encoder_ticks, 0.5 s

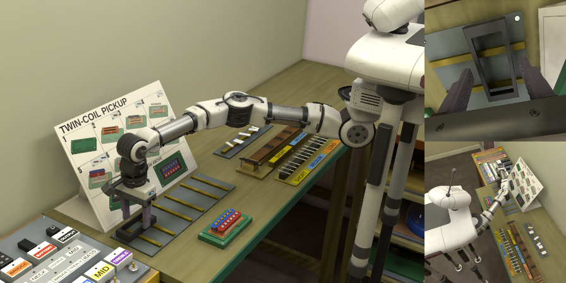R joints -27 98 -100 54 -78 87 -11, 645 537 48, 0 0 -100, 100 0 0, 62. Torso joints 661. Base. Camera -175 1440 910, 48 -75 -45, -83 -55 3
1746,3160,914,2660,1160,3038,1924,62,661,0,0,2048

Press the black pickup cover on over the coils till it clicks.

1748,3148,908,2664,1154,3025,1926,62,662,0,0,2048
